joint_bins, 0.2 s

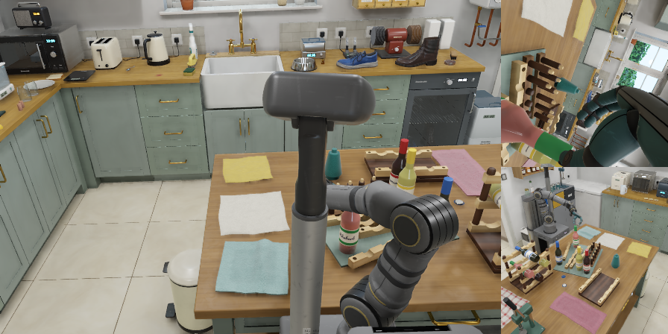R joints -43 -22 -14 137 -85 51 35, 426 6 242, 35 -79 -51, 91 41 0, 42, tips 13 12 104, 20 66 105, 5 66 105. Torso joints 579. Base. Camera -539 232 908, 86 2 -51, 0 -100 -4

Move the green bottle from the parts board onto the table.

129 128 127 129 124 126 131 134 128 128 128 128 128 128 128 128 128 128 128 128 128
